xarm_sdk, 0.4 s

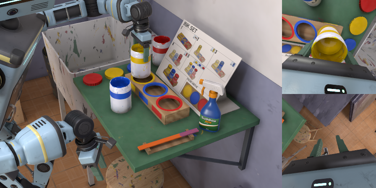R 475 -388 931, 26 0 -97, -5 -100 -1, 45. L 577 232 1025, -1 0 -100, -48 88 0, 87. Base. Camera 649 -1237 1854, -4 81 -58, 100 5 0
right.set_servo_cartesian([474.6, -387.5, 931.2, -179.1, -15.0, -3.3])
right.set_gripper_position(347)
left.set_servo_cartesian([577.4, 232.4, 1025.2, 179.8, -0.4, -151.1])
left.set_gripper_position(676)
base.move(0.0, 0.0, 0.0)

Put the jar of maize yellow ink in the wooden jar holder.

right.set_servo_cartesian([473.8, -387.5, 931.9, -179.1, -15.1, -3.3])
left.set_servo_cartesian([584.3, 234.2, 1018.5, 179.8, -0.4, -149.6])
left.set_gripper_position(599)
base.move(0.1, 0.1, 0.0)
